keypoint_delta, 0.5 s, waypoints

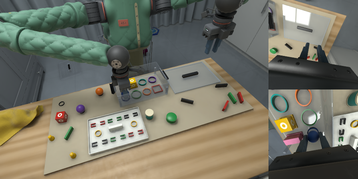R -86 533 457, 0 100 0, 28 0 -96, 38. L 322 405 580, -1 100 0, 96 1 27, 28. Camera 587, -6 74 67, 100 8 0

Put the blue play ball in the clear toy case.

R499507501501500494498500504 L500500500500500500500500499
